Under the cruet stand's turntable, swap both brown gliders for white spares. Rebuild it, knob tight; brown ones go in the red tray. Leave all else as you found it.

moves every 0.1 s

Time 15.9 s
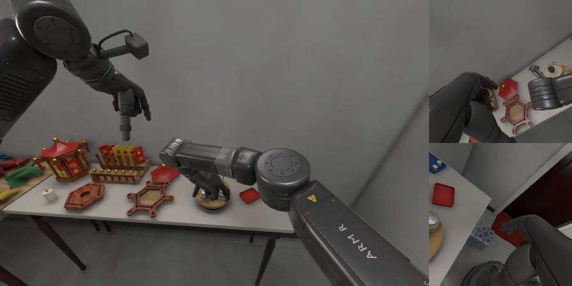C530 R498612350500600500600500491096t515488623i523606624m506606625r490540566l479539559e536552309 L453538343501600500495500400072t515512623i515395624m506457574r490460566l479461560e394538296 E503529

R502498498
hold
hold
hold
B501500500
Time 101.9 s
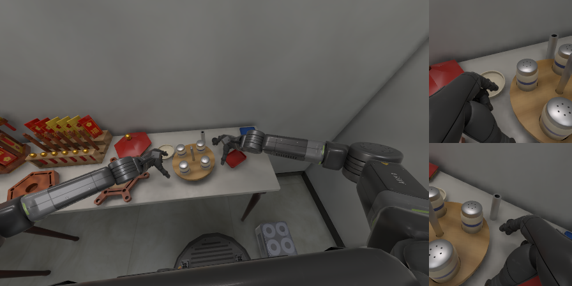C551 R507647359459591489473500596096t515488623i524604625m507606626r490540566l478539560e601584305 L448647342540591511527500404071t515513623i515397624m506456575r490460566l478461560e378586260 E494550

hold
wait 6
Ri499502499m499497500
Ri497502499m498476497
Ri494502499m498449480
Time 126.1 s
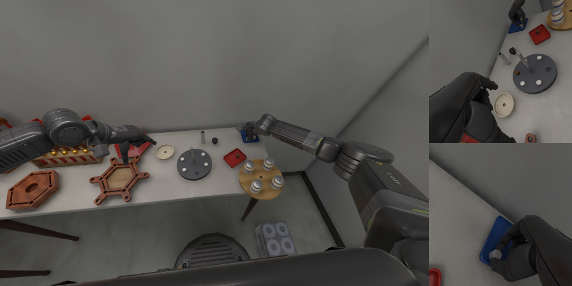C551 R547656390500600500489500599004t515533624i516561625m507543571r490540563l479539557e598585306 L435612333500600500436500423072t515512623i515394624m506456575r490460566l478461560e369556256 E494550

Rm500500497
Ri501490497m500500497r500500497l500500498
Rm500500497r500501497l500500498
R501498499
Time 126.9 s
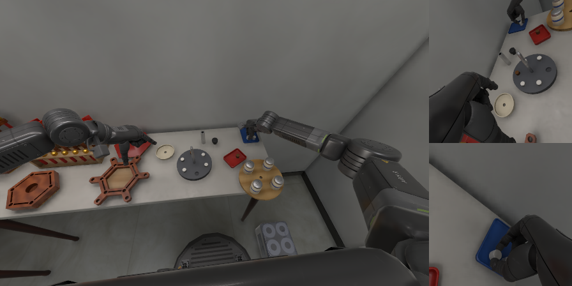C551 R547651389500600500486500599004t515533624i515561625m507544564r490541557l479540552e600582306 L435612333500600500436500423072t515512623i515394624m506456575r490460566l478461560e369556256 E494550

R499489477500495500500
R493487467500494501500
R483487460500492500500r500501499l500501499
R473488457499491500500
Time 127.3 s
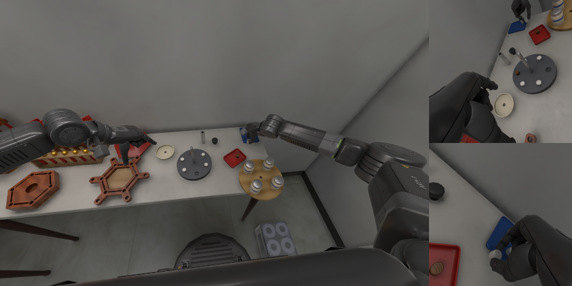C551 R544646376500600501477499597004t515533624i515561625m507545563r490542556l478541551e608580301 L435612333500600500436500423072t515512623i515394624m506456575r490460566l478461560e368556256 E494550

R466490457499490500500
R464492459500490500500e499501500
R461493461500490500500e494502504
R459494464499491500500e489506507
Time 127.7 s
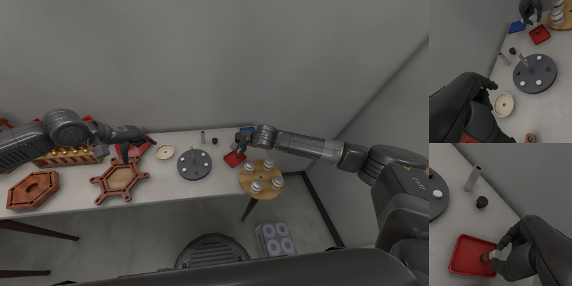C551 R529643359500600501463499593004t515533624i515561625m507545563r490542556l478542551e608581301 L435612333500600500436500423072t515512623i515394624m506456575r490460566l478461560e369556256 E494550

R457496464499490500500e484510509
R457498467500490500500e480510510
R455499469500491501500e475511512
R454501471499491501500
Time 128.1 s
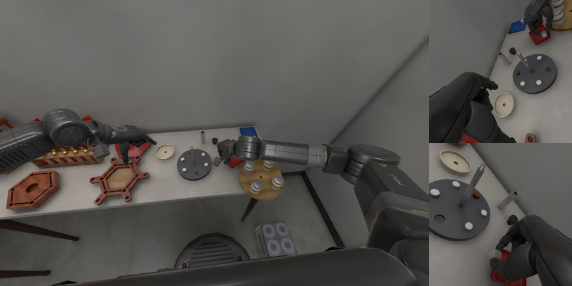C551 R509642344500600500450500587004t515533624i515561625m507545563r490542556l478542551e599586305 L435612333500600500436500423072t515512623i515394624m506456575r490460566l478461560e369556256 E494550

R453504475499490500500
R452507479500490500500
R456511487500492500500
R464513495500493500500e468508508
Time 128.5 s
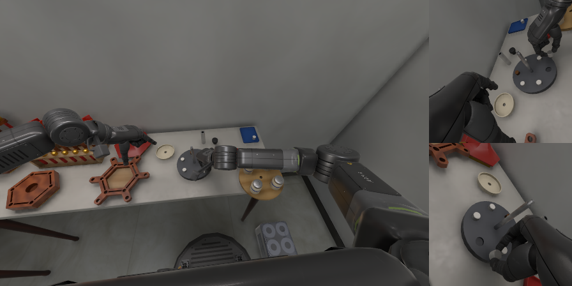C551 R489646335500600500439501579004t515533624i515561625m507545563r490542556l478542551e584592310 L435612333500600500436500423072t515512623i515394624m506456575r490460566l478461560e369556256 E494550

R475513502501494500500
R486510506501496501500
R495505504
R500501501
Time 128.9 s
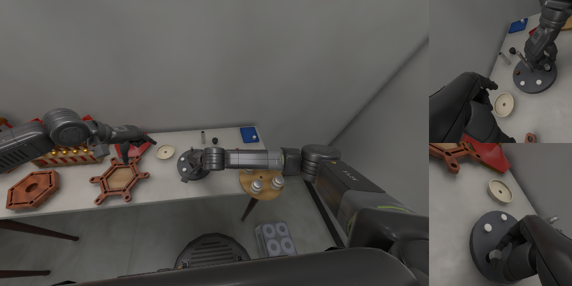C551 R482650336500600500434500575004t515533624i515561625m507545563r490542556l478542551e577593311 L435612333500600500436500423072t515512623i515394624m506456575r490460566l478461560e369556256 E494550

hold
R501499500500500500500
hold
hold
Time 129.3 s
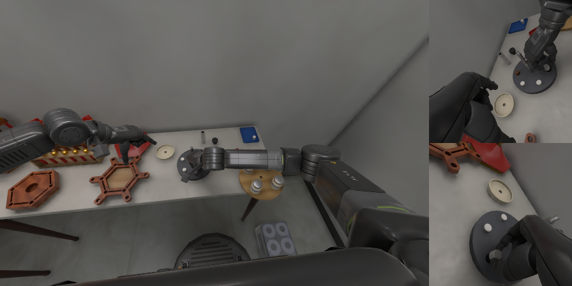C551 R481650337500600500434500575004t515533624i515561625m507545563r490542556l478542551e577593311 L435612333500600500436500423072t515512623i515394624m506456575r490460566l478461560e369556256 E494550

R502503498
R502506498
R502507499
R501506499
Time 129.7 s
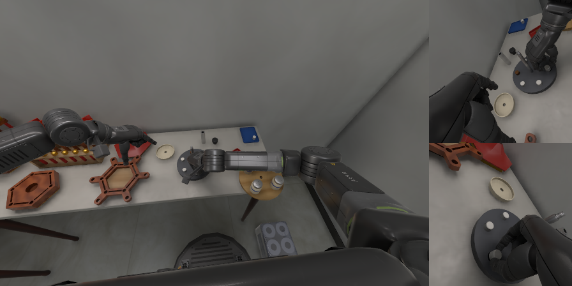C551 R482653337500600500434500575004t515533624i515561625m507545563r490542556l478542551e577595310 L435612333500600500436500423072t515512623i515394624m506456575r490460566l478461560e369556256 E494550

R501504499
R501501499
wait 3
Rt501508498i501492498r500501500
R501500499t500503499i500497499r500501500
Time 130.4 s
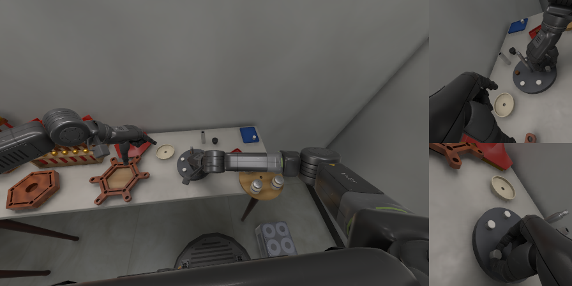C551 R482654336500600500434500575004t515533624i515561625m507545563r490542556l478542551e577595310 L435612333500600500436500423072t515512623i515394624m506456575r490460566l478461560e369556256 E494550

Rt500499500i500501500r500499500
Rt500499500i500501500r500499500
Rt500498500i500502500
Rt500498500i500502500
Rt500493500i500506500m500500502r500500501l500499501
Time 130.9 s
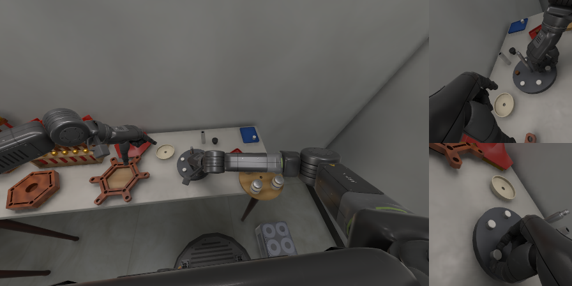C551 R482654336500600500434500575009t515530624i515565625m507545563r490542556l478542551e577595310 L435612333500600500436500423072t515512623i515394624m506456575r490460566l478461560e369556256 E494550

Rt500493500m500497504r500499502
Rm500500506r500499506l501498505
Rm499500506r500499504l501499504
Rm499500506l501499506
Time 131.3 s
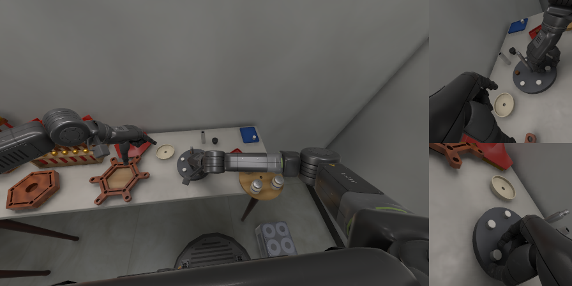C551 R482654336500600500434500575017t515524624i515569625m506544570r490541561l479540555e577595310 L435612333500600500436500423072t515512623i515394624m506456575r490460566l478461560e369556256 E494550

Rm500500502r500500502
Rm500500502l500499504
Rm500500502r500500502l500500502
Rm500500502r500500502l500500501
R501497500m500501502r500500502
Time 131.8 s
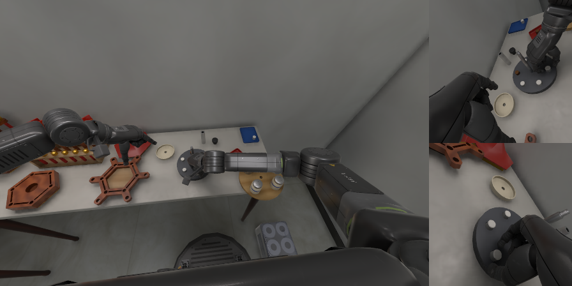C551 R482654336500600500434500575017t515524624i515570625m506543573r490541563l478539559e577595310 L435612333500600500436500423072t515512623i515394624m506456575r490460566l478461560e369556256 E494550

R501492500500499500500r500500502
R503486499500498500500r500500502
R510485500500497500500
R518486503500496500500
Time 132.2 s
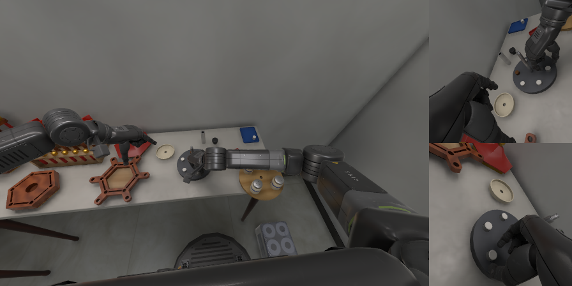C551 R484650336500600500432500573018t515524624i515570625m506544574r490540566l478539559e579593311 L435612333500600500436500423072t515512623i515394624m506456575r490460566l478461560e369556256 E494550

R526487508500493500500e526481501
R529488514500492500500e527478501
R523489522500491501500e519478503
R512492527500491500500
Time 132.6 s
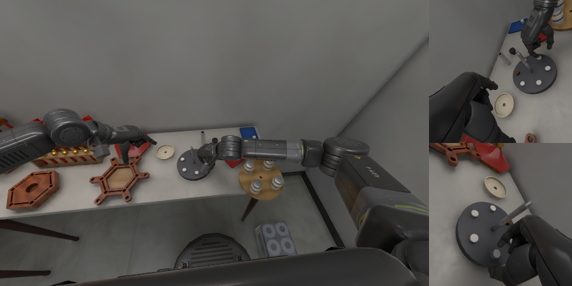C551 R494645343500600500424500565018t515524624i515570625m506544574r490541566l478539559e589585311 L435612333500600500436500423072t515512623i515394624m506456575r490460566l478461560e369556256 E494550

R499492533500491500500
R487494535500490500500
R475498534500490500500
R467503530500490500500
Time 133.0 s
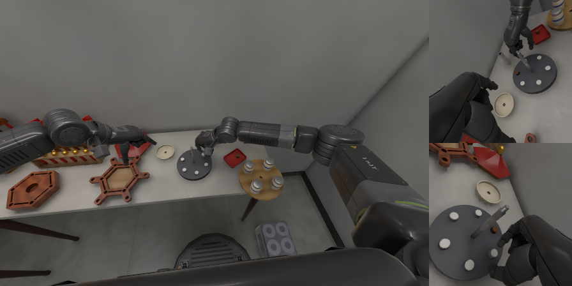C551 R488643358500600500415500553018t515524624i515570625m506544574r490541566l478539559e581579317 L435612333500600500436500423072t515512623i515394624m506456575r490460566l478461560e369556256 E494550

R465509522500490500500
R468514514501491500500
R476515507501493501500
R485513502501496501500
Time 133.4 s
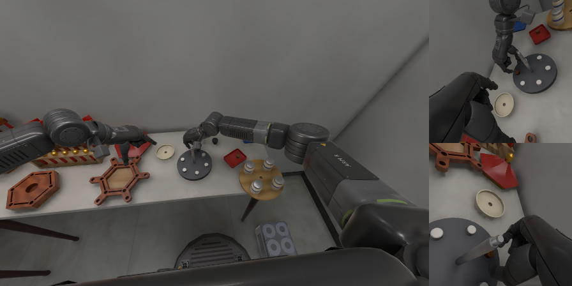C551 R475649365500600500409500542018t515524624i515570625m506544574r490541566l478539559e564582319 L435612333500600500436500423072t515512623i515394624m506456575r490460566l478461560e369556256 E494550

R494507500500498500500
hold
hold
hold
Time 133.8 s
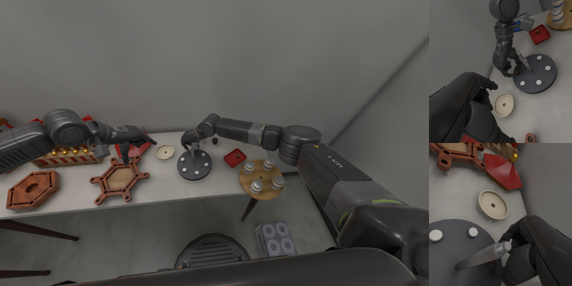C551 R473651365500600500408500540018t515524624i515570625m506544574r490541566l478539559e561583319 L435612333500600500436500423072t515512623i515394624m506456575r490460566l478461560e369556256 E494550

R501503499
R501507499
R501507499
R501505499
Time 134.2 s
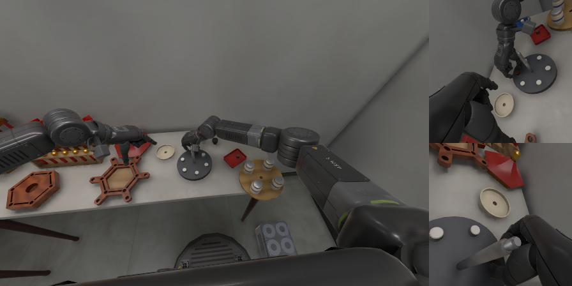C551 R473654365500600500408500540018t515524624i515570625m506544574r490541566l478539559e560584318 L435612333500600500436500423072t515512623i515394624m506456575r490460566l478461560e369556256 E494550

hold
hold
R501499500t500503500i499498500
Rt500505500i500496500
Ri500495500
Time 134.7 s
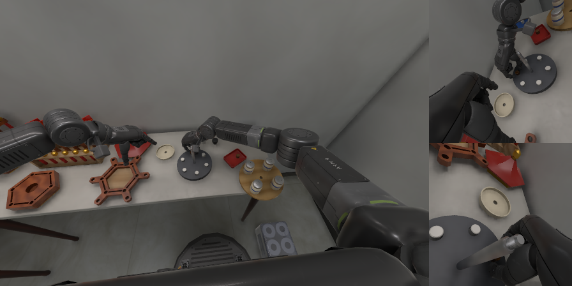C551 R473654365500600500408500540015t515526624i515568625m506544574r490541566l478539559e560585318 L435612333500600500436500423072t515512623i515394624m506456575r490460566l478461560e369556256 E494550

Rt500504500i500495500
Rt500504500i500495500
Rt500504500i500495500
Rt500504500i501495500
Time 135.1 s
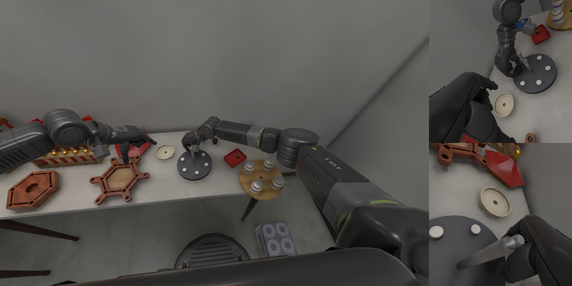C551 R473654365500600500408500540007t515531624i515562626m506544574r490541566l478539559e560585318 L435612333500600500436500423072t515512623i515394624m506456575r490460566l478461560e369556256 E494550

Rt500499500i500497500
Rt500504499i500496499
Rt501509497i501492497m500500497r500500497l500500498
Rt501513496i502490496l501500497
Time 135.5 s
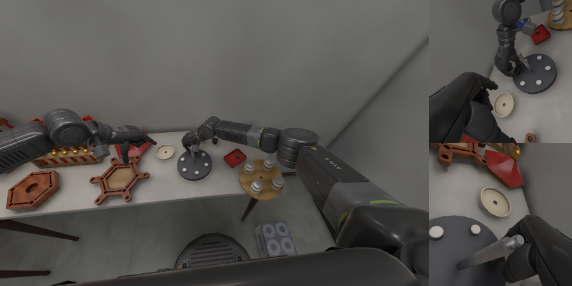C551 R473654365500600500408500540006t515531624i515560625m506544574r490541565l478539559e560585318 L435612333500600500436500423072t515512623i515394624m506456575r490460566l478461560e369556256 E494550

Rm500500497r500500497
Ri502489497m500500497r500500497l501501497
Rm500500497
Rm500500497r500500497l500500498
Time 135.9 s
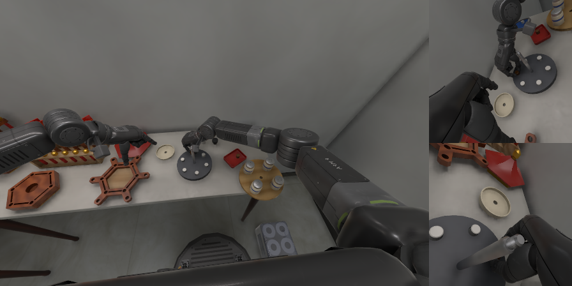C551 R473654365500600500408500540004t515533624i516560626m506544569r490541561l479540555e560585318 L435612333500600500436500423072t515512623i515394624m506456575r490460566l478461560e369556256 E494550

R501497499m500500497r500500497l500500498
R501492499501503500500
R502485499501506500500t502511497m500500497r500501497l500501498e506490505
R504483498500507501500e509488505
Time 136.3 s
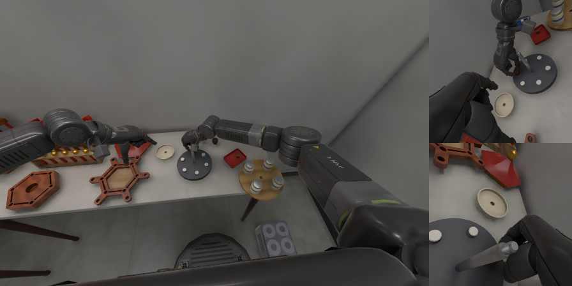C551 R473651365500600500410500544005t515533624i516560626m507544566r491541558l479540553e561582319 L435612333500600500436500423072t515512623i515394624m506456575r490460566l478461560e369556256 E494550

R508484498500507500500m500500497l500501498
R518484497500510500500i501489496r499501499
R529487494500513500500
R537489493500515500500
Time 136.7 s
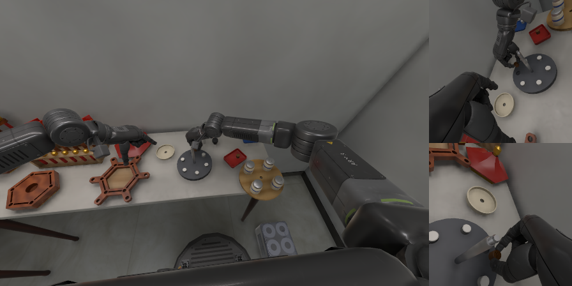C551 R481645364500600501418500557005t515532624i516560625m507544563r490542557l478541551e571579319 L435612333500600500436500423072t515512623i515394624m506456575r490460566l478461560e369556256 E494550

R541491492499516500500m500501499r500501499
R543494492499517500500
R544496492500518500500
R543499492500517500500
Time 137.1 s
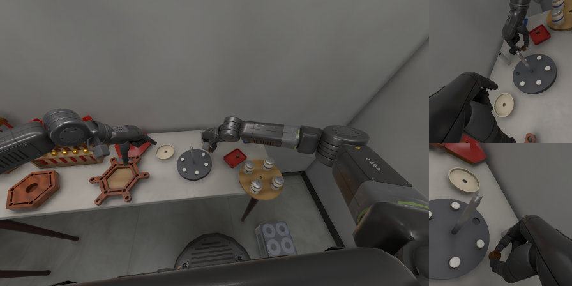C551 R499643361500600500435500576005t515532624i516560625m507545563r490543556l478541551e587580314 L435612333500600500436500423072t515512623i515394624m506456575r490460566l478461560e369556256 E494550

R542501492500517500500e531501484
R542506492499517500500e529502483
R541509493499517500500e525504483
R536514493500516500500
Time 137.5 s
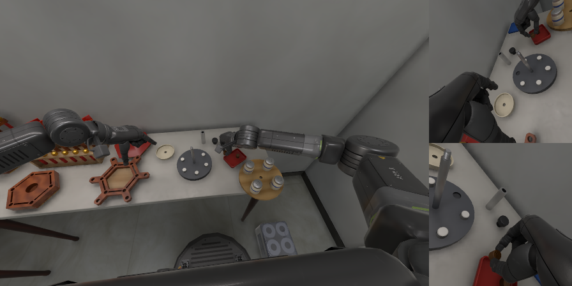C551 R517645358500600500457500590005t515532624i516560625m507545563r490543556l478541551e600581307 L435612333500600500436500423072t515512623i515394624m506456575r490460566l478461560e369556256 E494550

R527517494500513500500
R516517496500510499500
R508513499500507499500
R502506499
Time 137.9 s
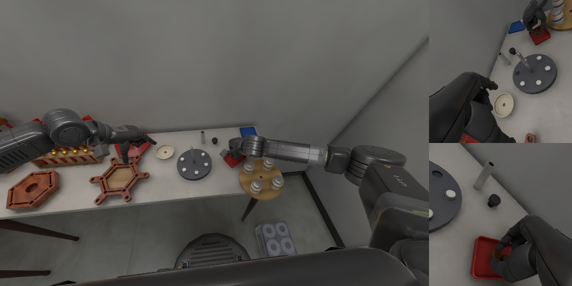C551 R524652357500600500471500596005t515532624i516560625m507545563r490543556l478541551e603585303 L435612333500600500436500423072t515512623i515394624m506456575r490460566l478461560e369556256 E494550

R501501499
hold
hold
R500504499
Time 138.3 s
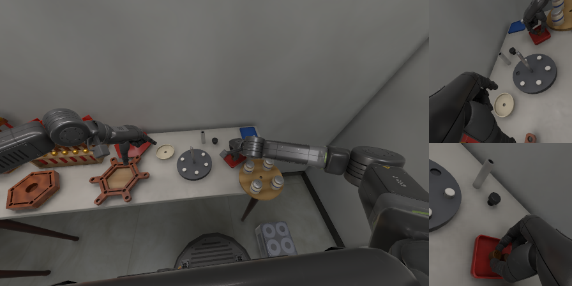C551 R524652357500600500472500596005t515532624i516560625m507545563r490543556l478541551e603585303 L435612333500600500436500423072t515512623i515394624m506456575r490460566l478461560e369556256 E494550

R500508500
R500509500
R501506500t501508498i501492498
R500503499t500503499i500497499
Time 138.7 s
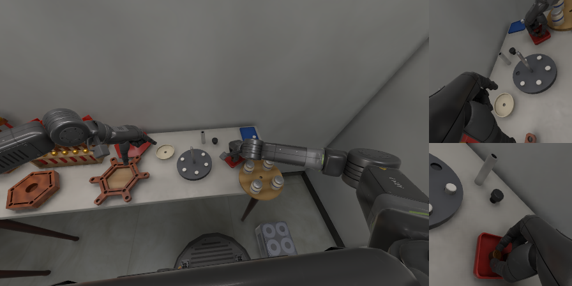C551 R525656357500600500472500596005t515532624i515561625m507545563r490543556l478541551e602587302 L435612333500600500436500423072t515512623i515394624m506456575r490460566l478461560e369556256 E494550

Rt500499500i500501500
Rt500499500i500501500
R501499499t500498500i500502500
Rt500498500i500502500
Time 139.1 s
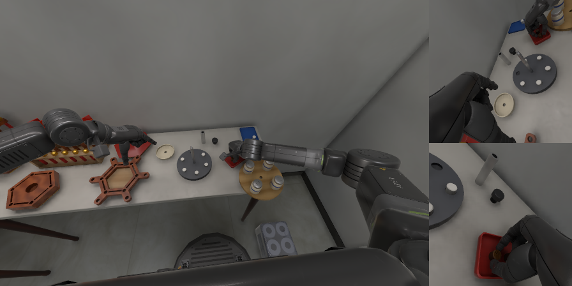C551 R524656357500600500472500596009t515530624i515563626m507545563r490543556l478541551e602587302 L435612333500600500436500423072t515512623i515394624m506456575r490460566l478461560e369556256 E494550

Rt500494500i499506500m500500502r500499501l500499501
Ri499507500r500497503l501498503
Ri500505500m500499505r500498506l500498505
Rt500498500m500498508
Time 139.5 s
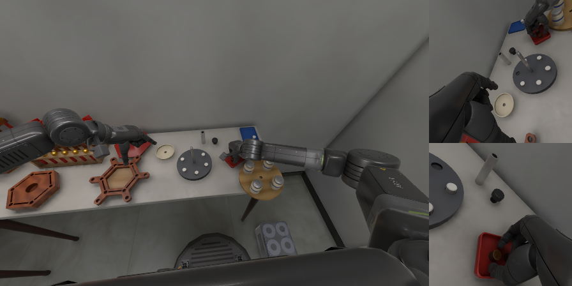C551 R524656357500600500472500596017t515525624i515569626m507545566r490540560l478539555e602587302 L435612333500600500436500423072t515512623i515394624m506456575r490460566l478461560e369556256 E494550

Rm500500506r500500503l500500502
Rm500500502r500500502l501500502
Rm500500502r500500502
Rm499499503r500500502
Rr500500502l500500502
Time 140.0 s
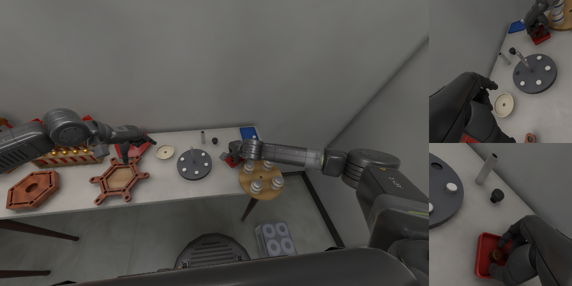C551 R524656357500600500472500596017t515524624i515570626m506543572r490540564l479539557e602587302 L435612333500600500436500423072t515512623i515394624m506456575r490460566l478461560e369556256 E494550

Rm500500502r500500502
Rr500500502l500500502
R501498499500501500500
R501494499500503500500
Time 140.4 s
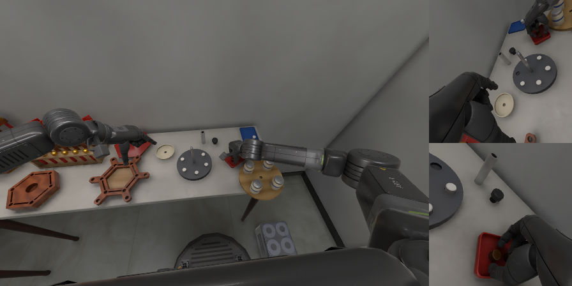C551 R525656357500600500473500596017t515524624i515570626m507543574r490540566l479539560e602587302 L435612333500600500436500423072t515512623i515394624m506456575r490460566l478461560e369556256 E494550

R501489500500505500500
R502486502500508501500
R505486505500510501500
R511488511500512500500e499494504
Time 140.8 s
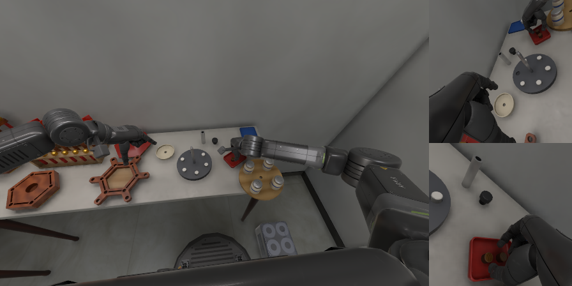C551 R526651359499600500485500599017t515524624i515570626m507543574r490540566l479539560e602587303 L435612333500600500436500423072t515512623i515394624m506456575r490460566l478461560e369556256 E494550

R517489517500515500500
R520492521500517500500
R521496521500517500500
R522497522500517499500
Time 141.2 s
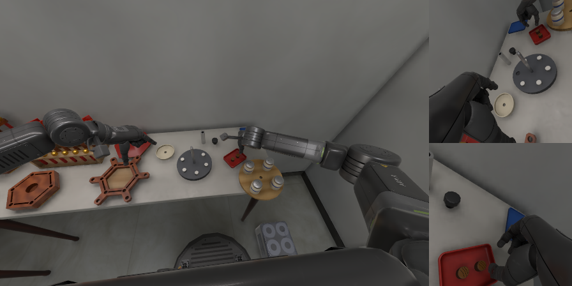C551 R534648368499600500510500599017t515524624i515570626m507543574r490540566l479539560e601585304 L435612333500600500436500423072t515512623i515394624m506456575r490460566l478461560e369556256 E494550

R522497522500517499500
R522498522501517500500
R521499522501518500500
R522500522500518500500e490499508
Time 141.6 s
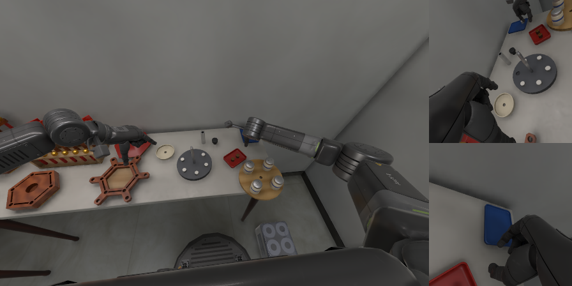C551 R543648378500600500536500593017t515524624i515570626m507543574r490540566l479539560e597586306 L435612333500600500436500423072t515512623i515394624m506456575r490460566l478461560e369556256 E494550

R521501522500517500500e489498508
R522503522500517499500e487500507
R521504521501517500500e485501508
R519505519501516500500
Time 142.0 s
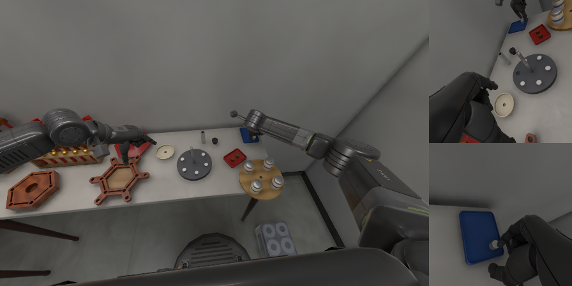C551 R553650388499600500559500581017t515524624i515570626m507543574r490540566l479539560e592585309 L435612333500600500436500423072t515512623i515394624m506456575r490460566l478461560e369556256 E494550

R516505516500514500500
R511506510500510499500
R506506505501506499500
R502503501501503500500
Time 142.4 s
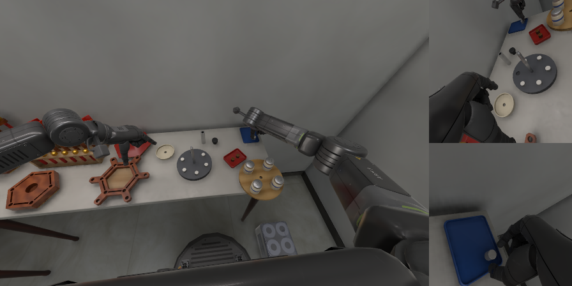C551 R556652392500600500568500573017t515524624i515570626m507543574r490540566l479539560e586586311 L435612333500600500436500423072t515512623i515394624m506456575r490460566l478461560e369556256 E494550

hold
hold
R500503501
R500506504
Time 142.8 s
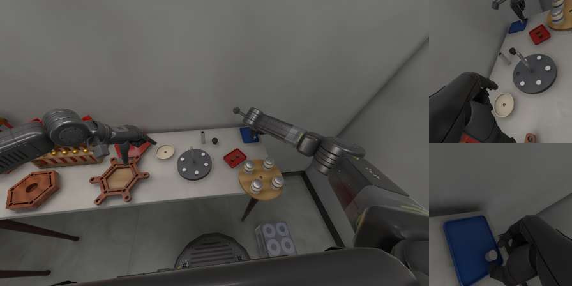C551 R556654393500600500569500572017t515524624i515570626m507543574r490540566l479539560e586587312 L435612333500600500436500423072t515512623i515394624m506456575r490460566l478461560e369556256 E494550

R500507503
R500506500
hold
R501500499
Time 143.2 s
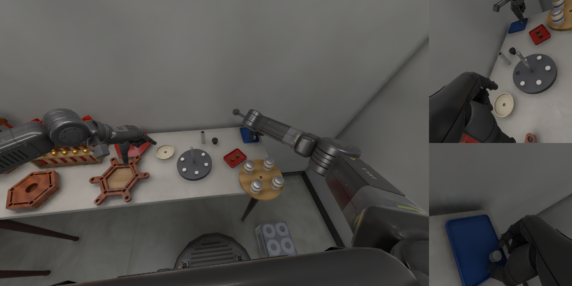C551 R556656393500600500569500572017t515524624i515570626m507543574r490540566l479539560e584588312 L435612333500600500436500423072t515512623i515394624m506456575r490460566l478461560e369556256 E494550

hold
Rt501504500i500494500
hold
Rt500504500i500494500
Rt500504500i500494500
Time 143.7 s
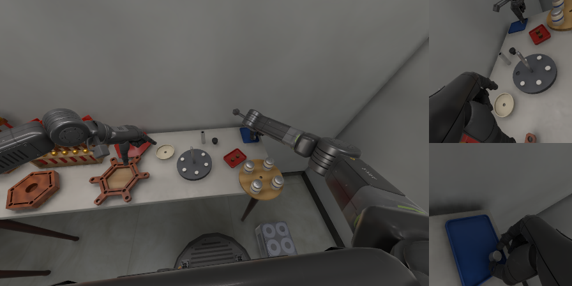C551 R556656393500600500569500572011t515528624i515564626m507543574r490540566l479539560e584588312 L435612333500600500436500423072t515512623i515394624m506456575r490460566l478461560e369556256 E494550

Ri500494500
Rt500503500i501494500
Rt500499500i501497499
Rt500504499i501494498m500500499r500500499l500500499
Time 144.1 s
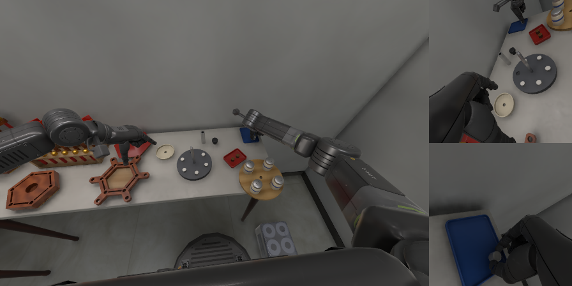C551 R556656393500600500569500572007t515529624i516559626m507543574r490540566l479539560e584588312 L435612333500600500436500423072t515512623i515394624m506456575r490460566l478461560e369556256 E494550

Rt501510497i501491496m500500497r500500497l501500497
Rt501513496i501490496
Rt501512497m500500497r500500497l501501497
Rm500500497r500500497l501500497
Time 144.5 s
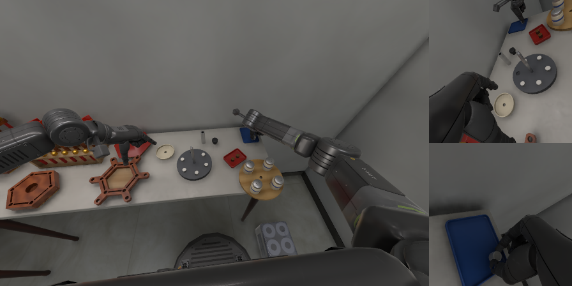C551 R556656393500600500569500572005t515531624i516558625m507544571r490540563l479539557e584588312 L435612333500600500436500423072t515512623i515394624m506456575r490460566l478461560e369556256 E494550

Rm500500497r500500497l500500498
Rm500500497r500500497l500500498
hold
R501496499500498500500m500500497r500501497l500501498 L504500499500499500500
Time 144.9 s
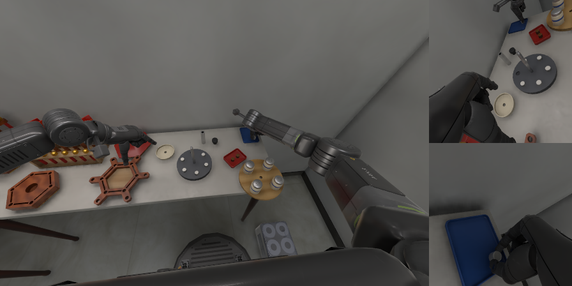C551 R556656393500600500569500572005t515531624i516559625m507544568r490540560l479540554e584588312 L435612333500600500436500423072t515512623i515394624m506456575r490460566l478461560e369556256 E494550

R501490499500495500500 L511503498499496499500
R499484499500492500500m500500497l500501498 L522507496498493497500
R497479498500489500500m500500497r499501499 L531510494498490496500
R491476496500486500500 L538512493497487495500e509508521
